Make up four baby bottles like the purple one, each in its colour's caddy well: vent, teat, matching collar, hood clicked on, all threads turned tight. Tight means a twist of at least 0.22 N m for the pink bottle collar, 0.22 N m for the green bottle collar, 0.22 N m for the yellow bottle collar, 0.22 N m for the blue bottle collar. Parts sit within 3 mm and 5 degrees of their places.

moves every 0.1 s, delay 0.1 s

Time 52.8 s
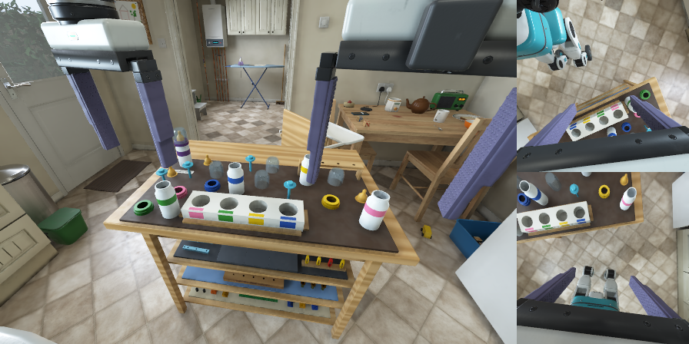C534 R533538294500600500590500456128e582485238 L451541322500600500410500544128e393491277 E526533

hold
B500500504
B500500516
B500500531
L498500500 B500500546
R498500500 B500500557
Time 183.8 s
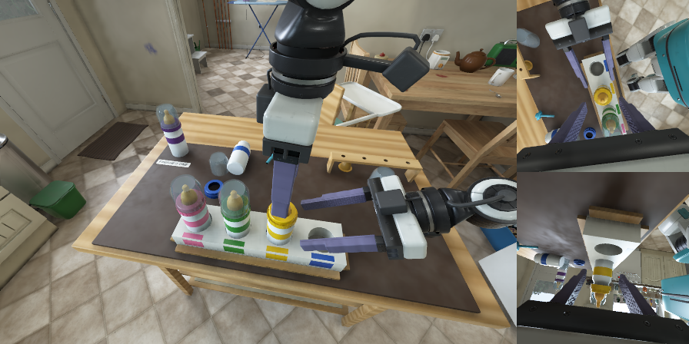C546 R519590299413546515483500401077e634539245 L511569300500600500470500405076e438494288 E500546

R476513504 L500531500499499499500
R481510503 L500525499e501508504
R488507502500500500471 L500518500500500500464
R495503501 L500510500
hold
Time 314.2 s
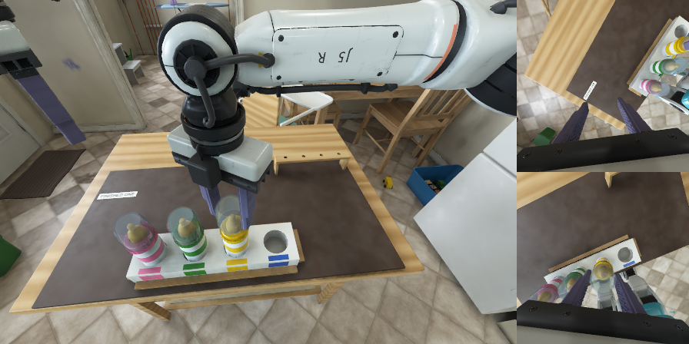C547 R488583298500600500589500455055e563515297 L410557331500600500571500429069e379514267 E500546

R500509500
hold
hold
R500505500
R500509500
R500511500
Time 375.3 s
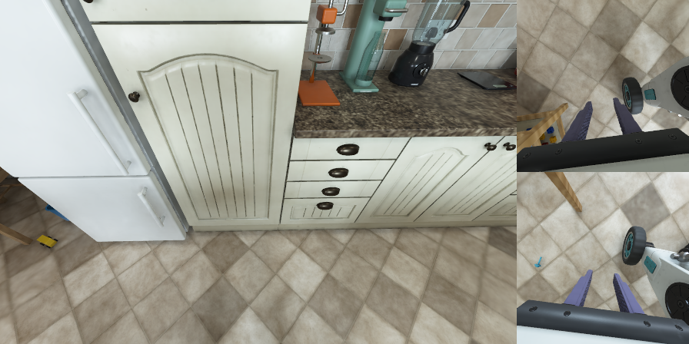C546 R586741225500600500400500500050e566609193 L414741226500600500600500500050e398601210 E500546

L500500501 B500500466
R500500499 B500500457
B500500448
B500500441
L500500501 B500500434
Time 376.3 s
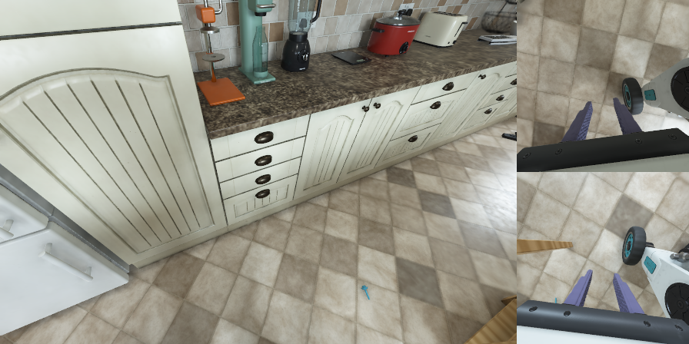C547 R586741225500600500400500500050e566608192 L414741226500600500600500500050e398601210 E500546

B500500423
B500500427
B500501432
B500501438
B500500446
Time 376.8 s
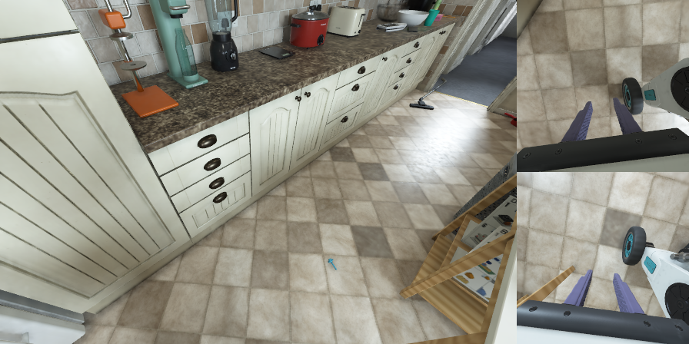C547 R586741225500600500400500500050e566608192 L414741226500600500600500500050e398601210 E500546

B500499454
B500500463
L500500499 B500500473
B500500484
R500500501 L500500499
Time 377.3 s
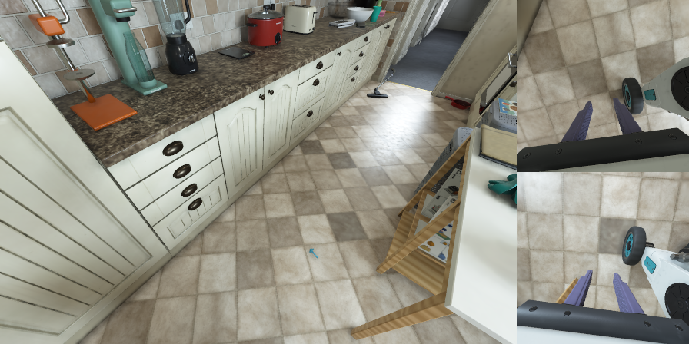C547 R586741225500600500400500500050e566608193 L414741226500600500600500500050e398601209 E500546

B505500499
B512500500
B519500500
B527500500
B534500500
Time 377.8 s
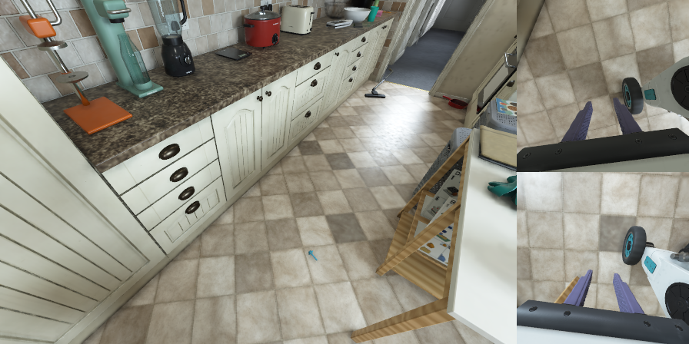C546 R586741225500600500400500500050e566609193 L414741226500600500600500500050e398601210 E500546

B541500500
B546500500
B552500500
B557500500
B561500500
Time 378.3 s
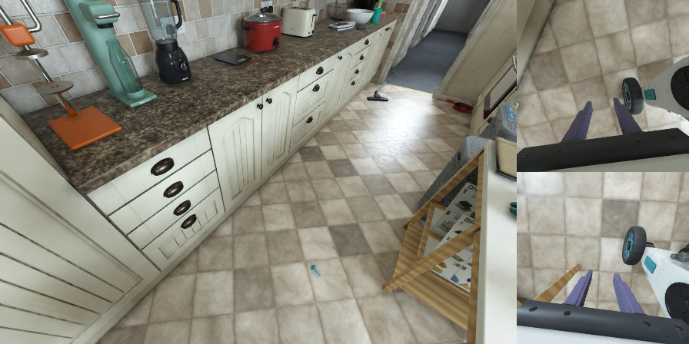C546 R586741225500600500400500500050e566609193 L414741226500600500600500500050e398601210 E500546

B565500500
B568500500
B570500500
B571500500
B571500500
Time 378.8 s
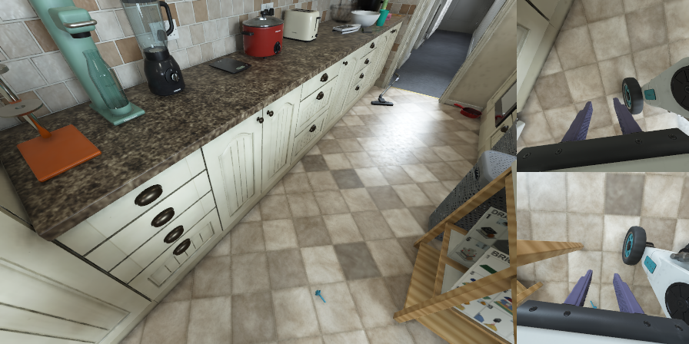C547 R586741225500600500400500500050e566609193 L414741226500600500600500500050e398601210 E500546

B570500500
B569500500
B568500500
B565500500
B561500500
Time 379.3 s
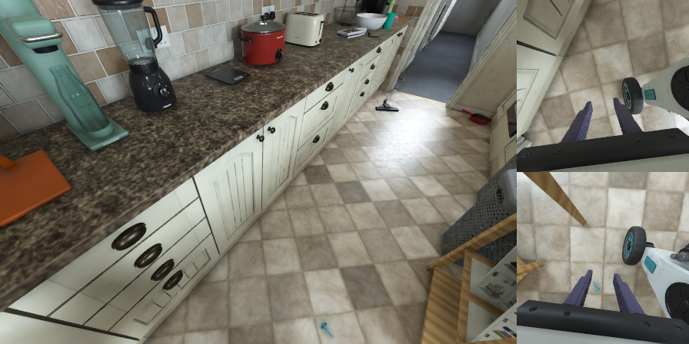C547 R586741225500600500400500500050e566609189 L414741226500600500600500500050e398601206 E500546

B557500500
B552500500
B546500500
B540500500
B533500500
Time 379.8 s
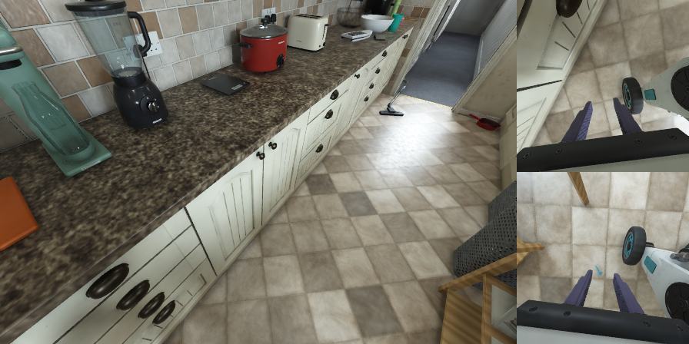C547 R586741225500600500400500500050e566609193 L414741226500600500600500500050e398601210 E500546

B526500500
B519500500
B511500500
B504500500
hold
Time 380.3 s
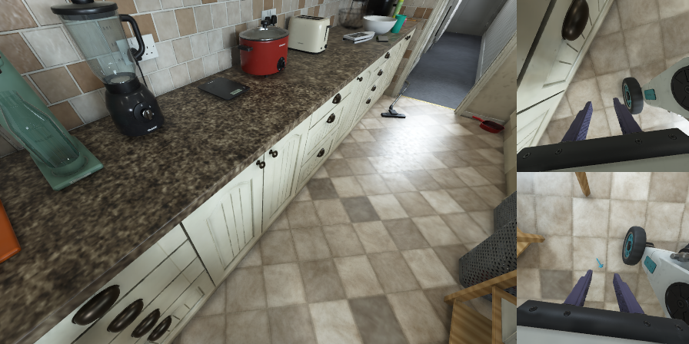C547 R586741225500600500400500500050e566608192 L413741225500600500600500500050e398601209 E500546

hold
hold
hold
R499498503499498500500e505499500
R499496508498495499500e514498499
R498493513497492499500e531496501
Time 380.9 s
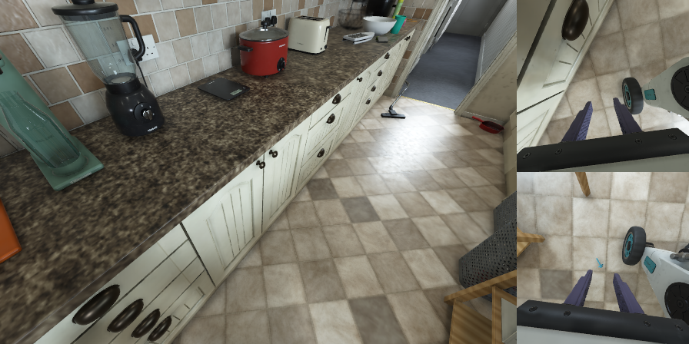C547 R586741225500600499400500499050e567608193 L414741226500600500600500500050e398601210 E500546

R497492513496491499500e543494506
R496491511495490499500e541494512
R495489514494488498500e533497518
R495487520493485498497e525499523
R496486522492484498500e517501524
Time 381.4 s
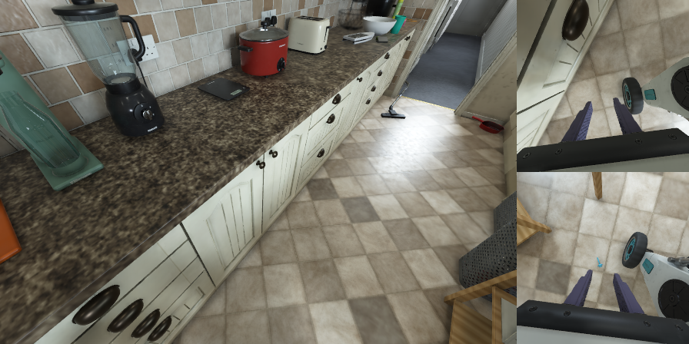C547 R584735234505599491403503478050e587606199 L413741226500600500600500500050e398601210 E500546

R495486522492484498500e511503524
R495486522492484498500e508503525
R495485523492484498500e508502529
R495486522493485498500e509500531
R496489518494487498500e507500529
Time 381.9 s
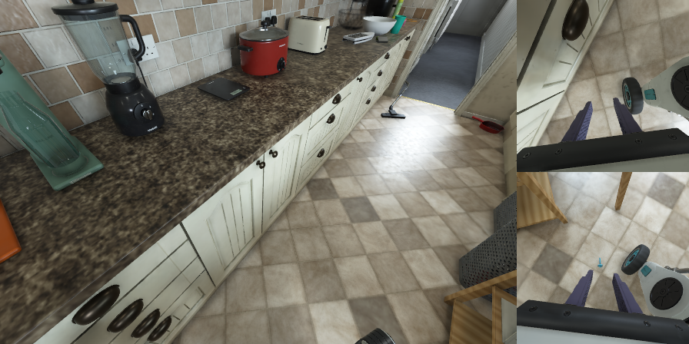C547 R581728245513597480413502451047e591607211 L413741226500600500600500500050e398601210 E500546

R498492513495491499500e504500522
R499495508497494499500e503499514
R499497504
hold
hold
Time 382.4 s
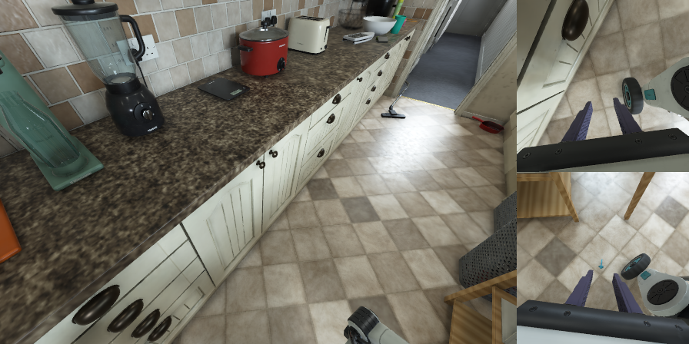C547 R580724251519595476421500438047e594607221 L414741226500600500600500500050e398601210 E500546

hold
R500501500
R500503500 L500503500
R500506500e500506501 L500506500e500506500
R500510500e502511500 L500510500e498510499
R500513500e502515500 L500513499e498514499
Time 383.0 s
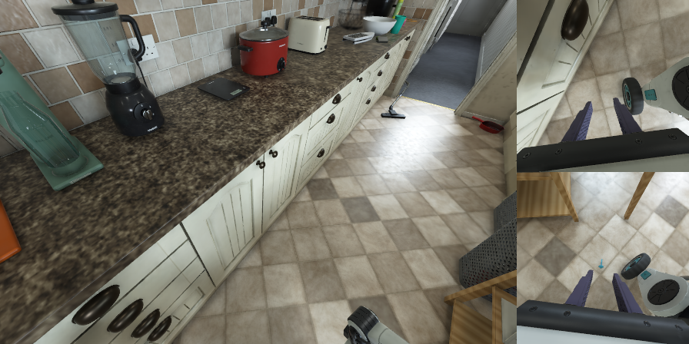C547 R580725251519595476421500438047e594607221 L414741226500600500600500500050e398602210 E500546

R500516500e500517500 L500516500e499516499
R500519500e499520500 L500519500e500519500
R500523500e498521501 L500523500e502522501
R500526500e497522502 L500526500e505524503
R500524500e498522502 L500524500e503523502
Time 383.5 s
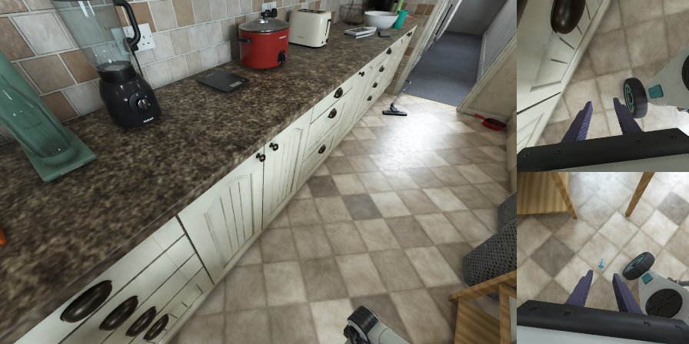C547 R580725251519595476421500438047e593607221 L414741226500600500600500500050e398602210 E500546

R500522500e499521500 L500522500e501521501
R500520500e500520500 L500520501e500520500
R500520500e500520500 L500520500e500520500
R500520500e500520500 L500520500e500520500
R500519500e501520500 L500519500e499520499
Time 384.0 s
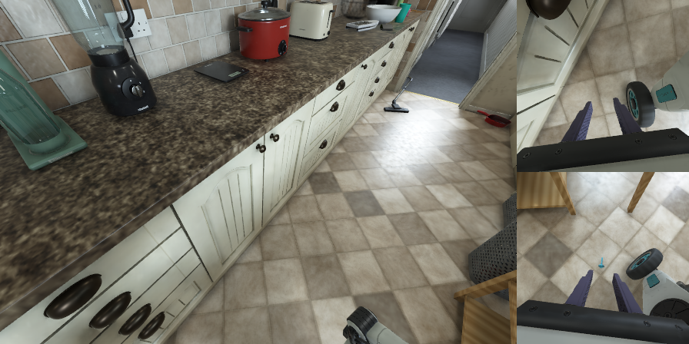C547 R580726251519595476421500438047e593609222 L413743226500600500600500500050e399604211 E500546

R500520500e500520500 L500520501e500520500
R500520500e500520500 L500520500e500520500
R500519500e501520499 L501519500e499520499
R500520500e500521500 L500520499e500520499
R500520499e500520500 L500521500e500520500
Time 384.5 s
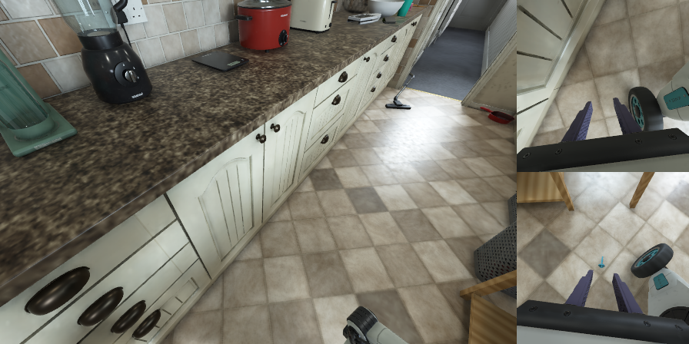C547 R580726251519595476421500438047e593607222 L414742226500600500600500500050e399602211 E500546

R500520500e500520500 L500520500e499520500
R500521500e500521500 L500521500e500521500
R500521500e500521500 L500521500e500521500
R500520500e500521500 L500520501e499520500
R500521500e500521500 L499520500e500520500
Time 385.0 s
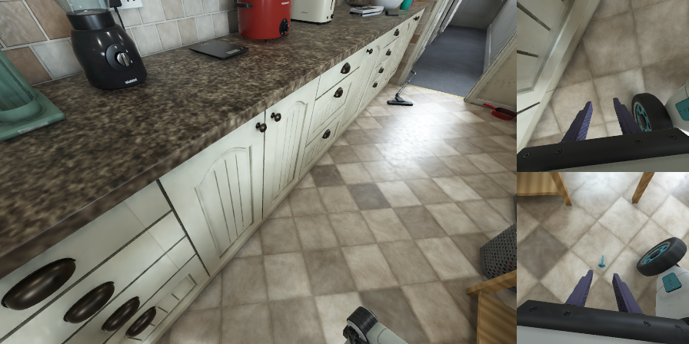C547 R580726251519595476421500438047e593607222 L414742226500600500600500500050e399602211 E500546

R500521500e500520500 L500520500e500520500
R500519500e500520500 L501520500e500520500
R500518500e501520500 L500519500e499519499
R500520500e500520500 L500520500e500520500
R500520500e500520500 L500520500e500520500
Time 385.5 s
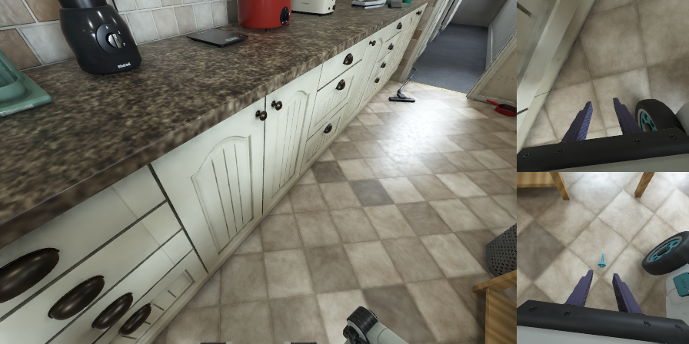C547 R580726251519595476421500438047e593607221 L414742226500600500600500500050e399602211 E500546

R500520500e500520500 L500520500e500520500
R500521500e500520500 L500520500e500520500
R500521500e499521501 L500521500e500521500
R500520500e500521500 L500520500e500520500
R500520500e500520500 L500520500e500520500
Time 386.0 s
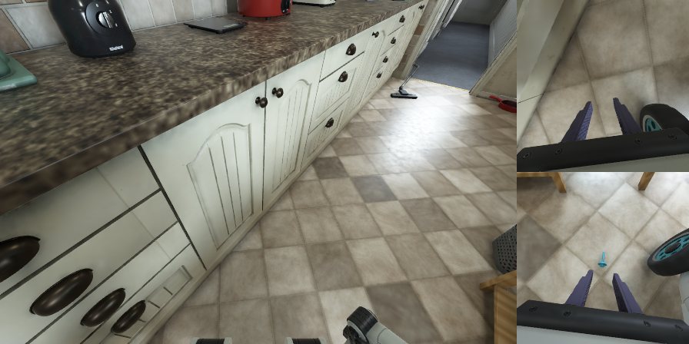C547 R580726251519595476421500438047e593608222 L413742226500600500600500500050e399602211 E500546

R500519500e501520500 L500519500e499520499
R500520500e500521500 L500520500e500521500
R500520500e500520500 L499521500e500521500
R500521500e500521500 L500521500e500521500
R500520500e500521500 L501520500e499521500
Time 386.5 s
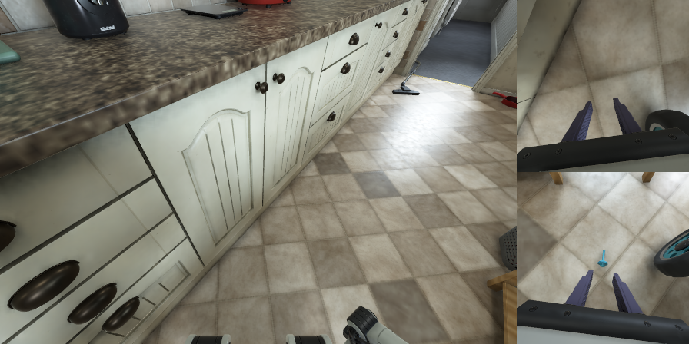C547 R580726251519595476421500438047e593607222 L413742226500600500600500500050e399602211 E500546

R500518500e501520499 L500518500e498519499
R500515500e503519498 L500515500e496517497
R501512500e503515498 L500512500e495513497
R500509500e502510500 L499509499e498509499
R500505500e500505501 L499505500e500505500
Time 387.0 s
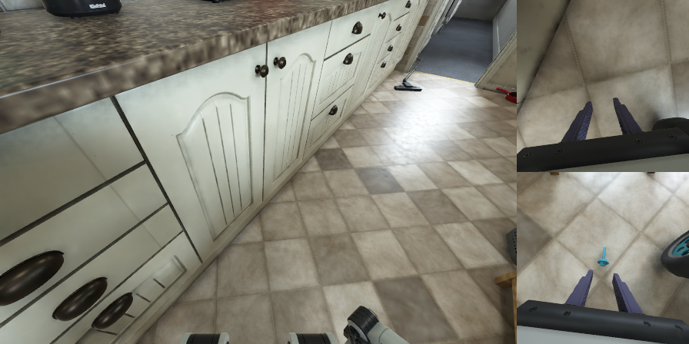C547 R580724251519595476421500438047e594607221 L414740226500600500600500499050e397601210 E500546

hold
hold
R500503499
R501507499e499500506
R502512498e499501511
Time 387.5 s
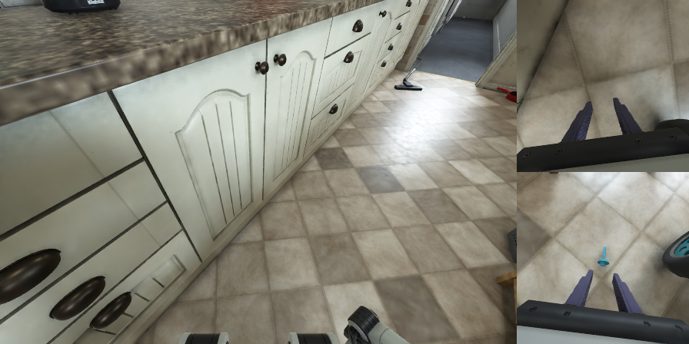C547 R580725251519595476421500438047e594607222 L413741226500600500600500500050e398601210 E500546

R503517497e497502513
R503519496500501501500e494503513
R504518496e493502513
R504517496500501500500e492503513
R503516497
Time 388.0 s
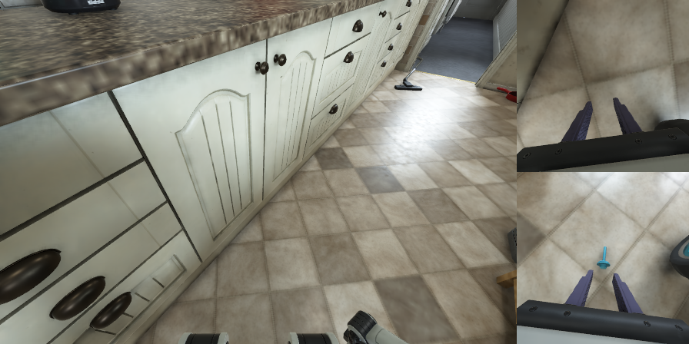C547 R582733249518595475421500439047e592608227 L413741226500600500600500500050e398601210 E500546

R502513497
R502510497
R501507498500501500500
R501504500
hold
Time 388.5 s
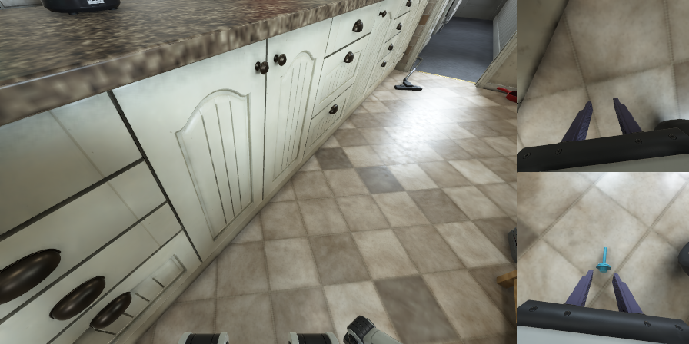C547 R583740247518595475420500440047e586610231 L413741226500600500600500500050e398601210 E500546

hold
hold
R502510496500497500500
R504518494500495500500e481504513
R502515495e481503514
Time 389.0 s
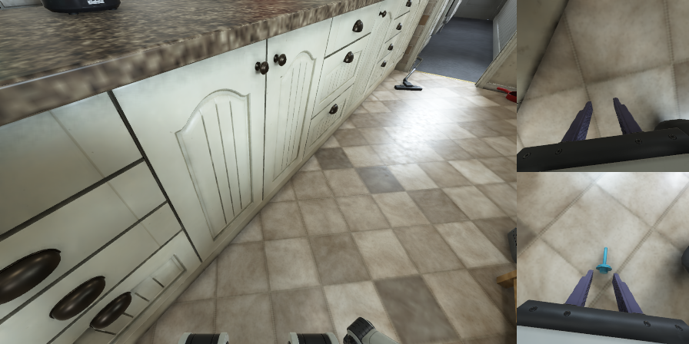C547 R584743246519595475422499438047e584610232 L413741226500600500600500500050e398601210 E500546

R502508499e487502509
R501505499
hold
hold
hold
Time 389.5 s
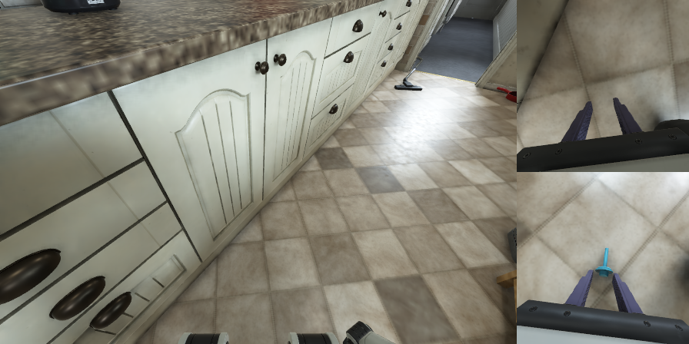C547 R585746246519595476423500437047e577611237 L414741226500600500600500500050e398601210 E500546

hold
R500500500500500500462
hold
hold
hold
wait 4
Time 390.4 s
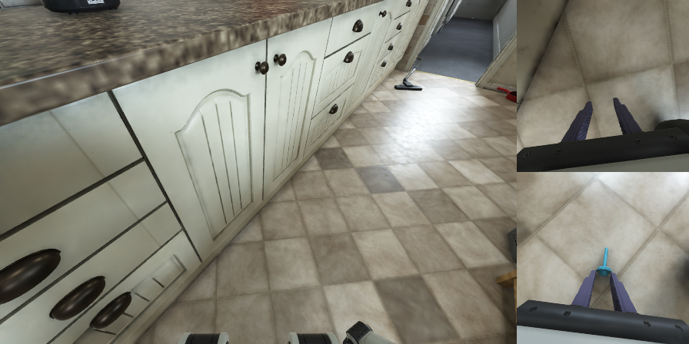C547 R585746246519595476423500437034e578611237 L413741226500600500600500500050e398601210 E500546

R500500500500500500515
hold
hold
hold
hold
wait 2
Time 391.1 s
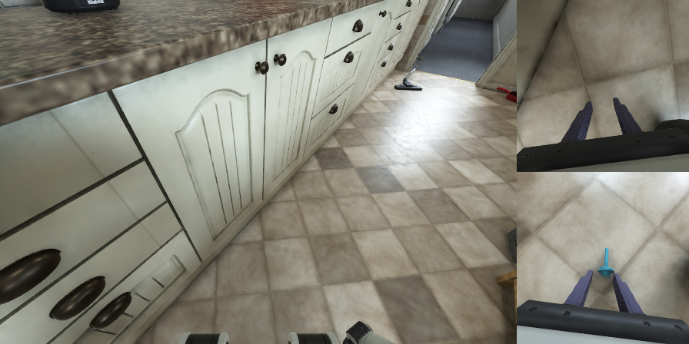C547 R585746246519595476423500437048e578611237 L413741226500600500600500500050e398601210 E500546

R499500501
R498500502
hold
hold
hold
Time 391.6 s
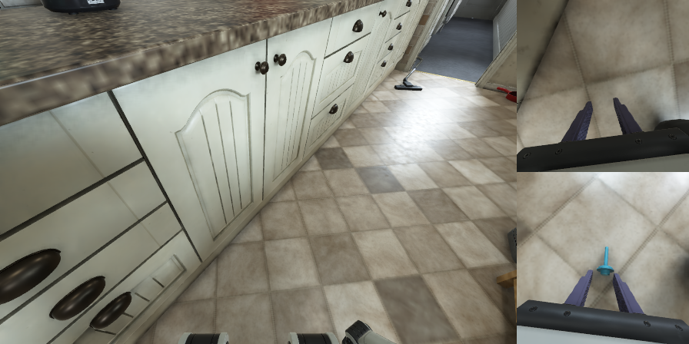C547 R584746246519595476423500437048e577611237 L413741226500600500600500500050e398601210 E500546

hold
hold
hold
R499499499500498500500
R498499498500497500461
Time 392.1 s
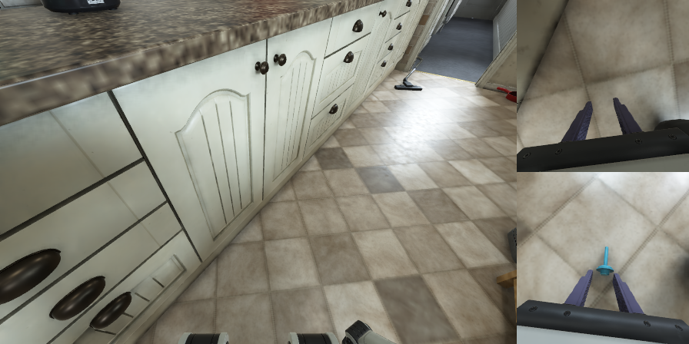C547 R584746246519595476423500437048e577611237 L413741226500600500600500500050e398601210 E500546

hold
R500500499500499500500
R500500500
hold
hold
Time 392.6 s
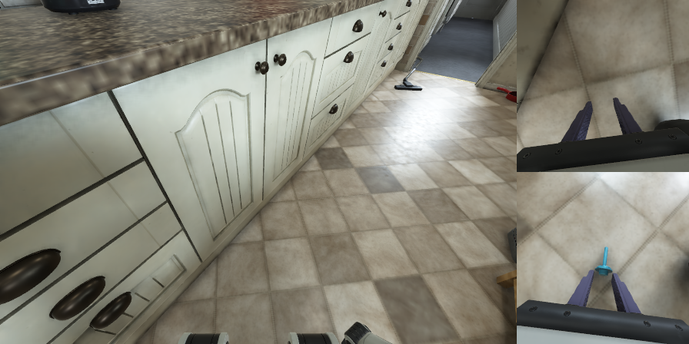C547 R584746246520595477425500434032e578611236 L413741226500600500600500500050e398601210 E500546

hold
hold
hold
hold
R500497500
R500493500
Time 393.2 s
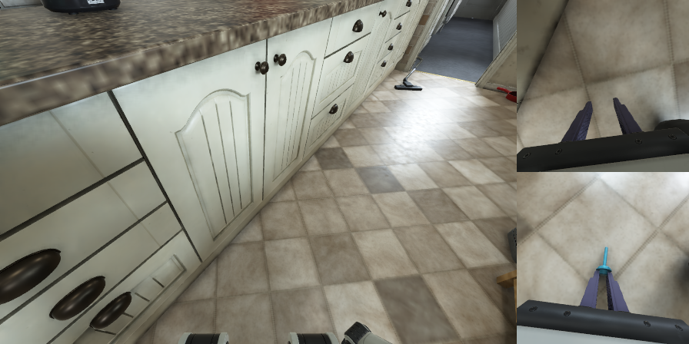C547 R584746246520595477425500434017e578611236 L413741226500600500600500500050e398601210 E500546

R501487500
R500482500
R500479499
R500478499
R500481499
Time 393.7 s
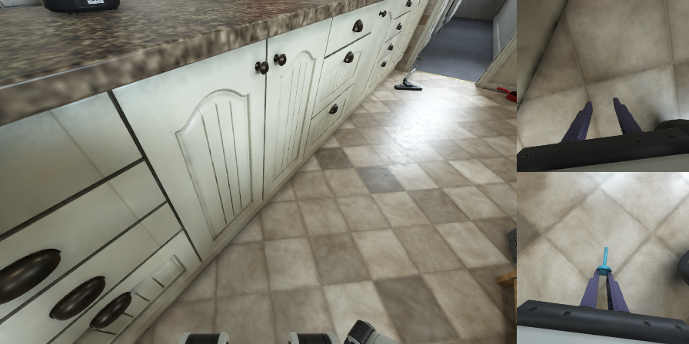C547 R583736246520595477425500434017e593607230 L413741226500600500600500500050e398601210 E500546

R501486500
R501491501
R500495500
hold
hold
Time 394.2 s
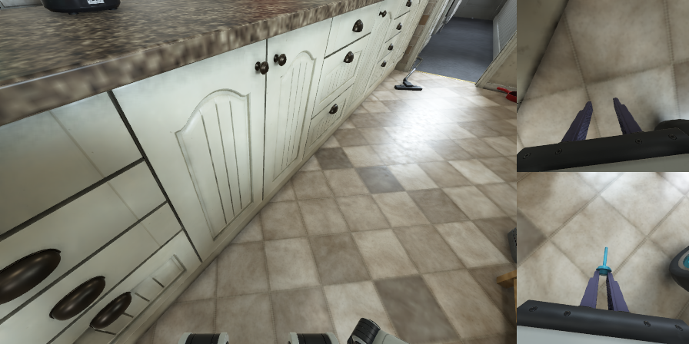C547 R584731246520595477425500434017e597605229 L413741226500600500600500500050e398601210 E500546

hold
R500499500 L500499500
R500496500e501496500 L500497500e500497500
R500493500e500493501 L500493500e500493501
R500490500e499489501 L500490500e501489501
R500487500e499486500 L500486500e501486500
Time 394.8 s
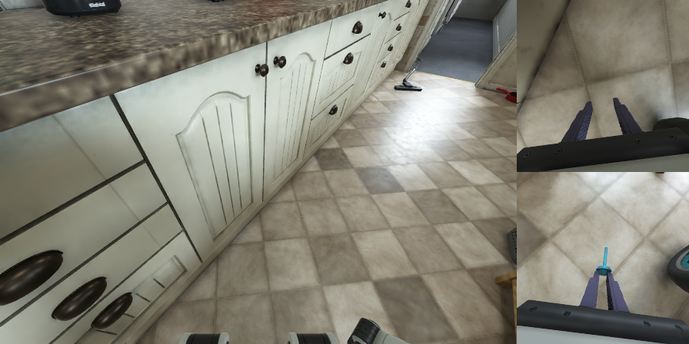C547 R584731246520595477425500434017e598605229 L413740226500600500600500500050e397602210 E500546

R500483500e499483500 L501483500e501483500
R500480500e500480500 L500480500e500480500
R500476500e502478499 L500477500e498478499
R500474500e505477499 L500474500e495475497
R500475500e504478499 L500475500e496477498
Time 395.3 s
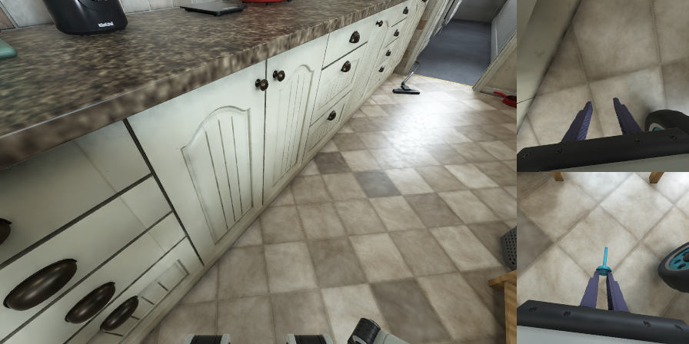C547 R584730246520595477425500434017e598606229 L414740226500600500600500500050e397602210 E500546

R500479500e501479500 L499479500e499479500
R500481500e499480500 L500481499e501480500
R500481500e499480500 L500480500e501480500
R500480500e500479500 L500479500e500479500
R500479500e500479500 L500479500e500479500
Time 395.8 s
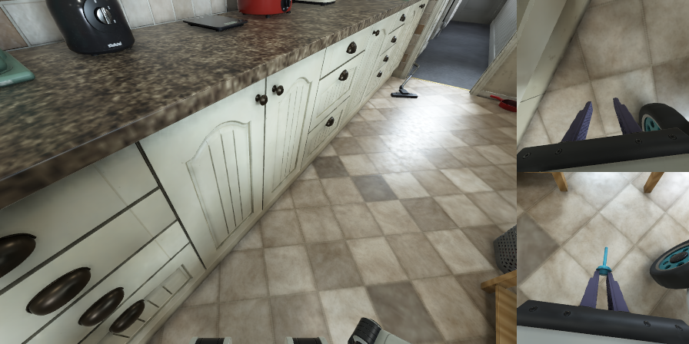C547 R584730246520595477425500434017e599604229 L413739226500600500600500500050e396600209 E500546

R500478500e501479500 L500479500e500479500
R500479500e500479500 L500480500e500480500
R500481500e499480500 L500481499e501480501
R500480500e500480500 L500480500e500479500
R500479500e500480500 L500479500e500479500
